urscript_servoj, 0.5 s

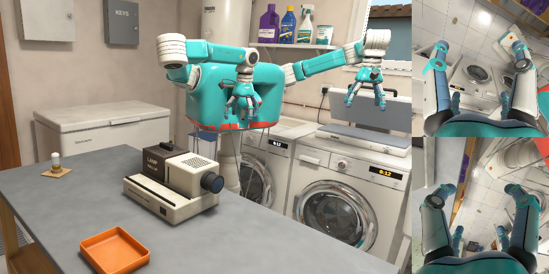R joints 99 54 -70 133 110 -86 14, 283 -129 259, 0 0 -100, 6 100 0, 107, tips 0 -60 123, 60 0 123, 0 60 123, -60 0 123. L joints 106 53 -84 77 -68 96 -44, 522 218 336, 0 0 -100, 0 -100 0, 126, tips 0 73 123, 73 0 123, 0 -73 123, -73 0 123. Torso joints 507. Base. Camera 1218 -738 499, -86 43 -29, 43 90 5
servoj([1.7252, 0.9433, -1.2168, 2.3267, 1.9129, -1.5046, 0.2428]) # right
rq_move(38) # right
set_thumb([0.000, -0.060, 0.123]) # right
set_index([0.060, 0.000, 0.123]) # right
set_middle([0.000, 0.060, 0.123]) # right
set_ring([-0.060, 0.000, 0.123]) # right
servoj([1.8583, 0.9248, -1.4576, 1.3367, -1.1889, 1.6782, -0.7699]) # left
rq_move(0) # left
set_thumb([0.000, 0.073, 0.123]) # left
set_index([0.073, 0.000, 0.123]) # left
set_middle([0.000, -0.073, 0.123]) # left
set_ring([-0.073, 0.000, 0.123]) # left
set_torso([0.507])
set_base([0.000, 0.000, 0.0000])

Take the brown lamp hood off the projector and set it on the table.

servoj([1.5428, 1.4339, -1.1677, 2.4704, 1.9166, -1.5137, 0.0308]) # right
rq_move(98) # right
set_thumb([0.000, -0.048, 0.123]) # right
set_index([0.040, 0.000, 0.123]) # right
set_middle([0.000, 0.040, 0.123]) # right
set_ring([-0.040, 0.000, 0.123]) # right
servoj([1.8582, 0.9207, -1.4567, 1.3324, -1.1896, 1.6783, -0.7698]) # left
set_base([-0.002, 0.000, 0.0007])
